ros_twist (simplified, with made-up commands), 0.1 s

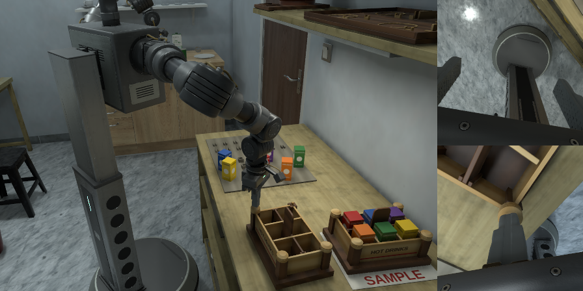R 140 -615 128, 0 0 -100, -96 -27 0, 0. L 338 190 417, 0 0 -100, 0 -100 0, 110. Base. Camera -519 -1152 770, 61 65 -46, 72 -69 -2

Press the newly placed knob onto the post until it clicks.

right_twist: {linear: {x: 0.002, y: 0.000, z: -0.008}, angular: {x: 0.00, y: 0.00, z: 0.00}}
right_gripper: {position: 0.000}
left_twist: {linear: {x: 0.000, y: 0.000, z: 0.000}, angular: {x: 0.00, y: 0.00, z: 0.00}}
left_gripper: {position: 0.110}
cmd_vel: {linear: {x: 0.000, y: 0.000}, angular: {z: 0.00}}
